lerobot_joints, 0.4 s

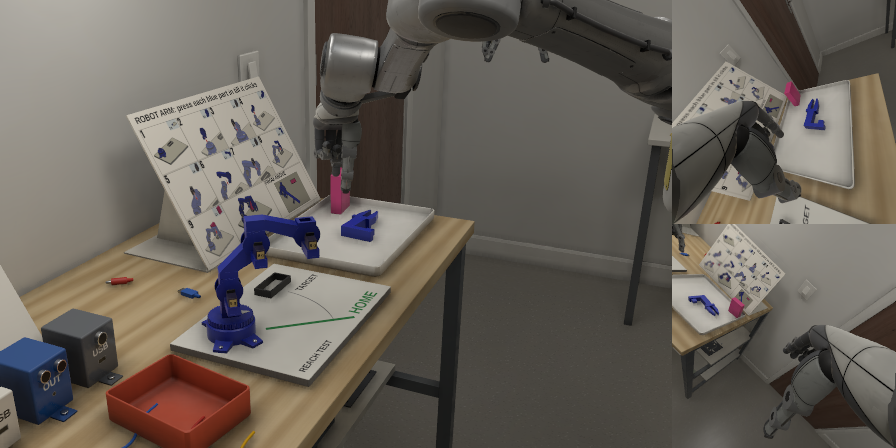R joints 64 106 -49 115 -77 59 -165, 498 -361 302, 0 0 -100, 96 29 0, 104, tips 9 -10 133, 25 112 135, 6 113 135, -11 113 131. L joints 105 77 -112 121 91 -28 15, 616 230 171, -1 1 -100, -67 74 1, 51, tips 11 -5 134, 16 -97 136, 7 -47 80, -11 -44 71. Torso joints 705. Camera 52 1268 545, 45 -81 -36, -87 -48 0
{"right_j1.pos": 63.9, "right_j2.pos": 106.3, "right_j3.pos": -49.0, "right_j4.pos": 115.4, "right_j5.pos": -77.4, "right_j6.pos": 59.1, "right_j7.pos": -165.4, "right_grip.pos": 100, "right_thumb_x.pos": 8.8, "right_thumb_y.pos": -9.9, "right_thumb_z.pos": 133.1, "right_index_x.pos": 24.9, "right_index_y.pos": 112.3, "right_index_z.pos": 134.9, "right_middle_x.pos": 6.5, "right_middle_y.pos": 112.7, "right_middle_z.pos": 135.3, "right_ring_x.pos": -11.4, "right_ring_y.pos": 113.1, "right_ring_z.pos": 131.3, "left_j1.pos": 104.9, "left_j2.pos": 77.1, "left_j3.pos": -111.7, "left_j4.pos": 120.7, "left_j5.pos": 91.4, "left_j6.pos": -28.4, "left_j7.pos": 15.5, "left_grip.pos": 50, "left_thumb_x.pos": 11.1, "left_thumb_y.pos": -4.6, "left_thumb_z.pos": 133.5, "left_index_x.pos": 16.4, "left_index_y.pos": -97.4, "left_index_z.pos": 135.6, "left_middle_x.pos": 7.1, "left_middle_y.pos": -47.0, "left_middle_z.pos": 79.7, "left_ring_x.pos": -10.5, "left_ring_y.pos": -43.8, "left_ring_z.pos": 71.4, "t1.pos": 705.5}

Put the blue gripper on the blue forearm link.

{"right_j1.pos": 63.9, "right_j2.pos": 106.4, "right_j3.pos": -49.0, "right_j4.pos": 115.4, "right_j5.pos": -77.3, "right_j6.pos": 59.0, "right_j7.pos": -165.5, "right_grip.pos": 100, "right_thumb_x.pos": 8.8, "right_thumb_y.pos": -9.9, "right_thumb_z.pos": 133.1, "right_index_x.pos": 24.9, "right_index_y.pos": 112.2, "right_index_z.pos": 134.9, "right_middle_x.pos": 6.5, "right_middle_y.pos": 112.7, "right_middle_z.pos": 135.4, "right_ring_x.pos": -11.4, "right_ring_y.pos": 113.0, "right_ring_z.pos": 131.4, "left_j1.pos": 98.0, "left_j2.pos": 71.4, "left_j3.pos": -108.3, "left_j4.pos": 123.1, "left_j5.pos": 57.8, "left_j6.pos": -34.8, "left_j7.pos": 62.6, "left_grip.pos": 49, "left_thumb_x.pos": 11.6, "left_thumb_y.pos": -4.4, "left_thumb_z.pos": 133.6, "left_index_x.pos": 16.4, "left_index_y.pos": -97.5, "left_index_z.pos": 135.6, "left_middle_x.pos": 7.0, "left_middle_y.pos": -47.2, "left_middle_z.pos": 79.5, "left_ring_x.pos": -10.5, "left_ring_y.pos": -43.8, "left_ring_z.pos": 71.5, "t1.pos": 705.5}
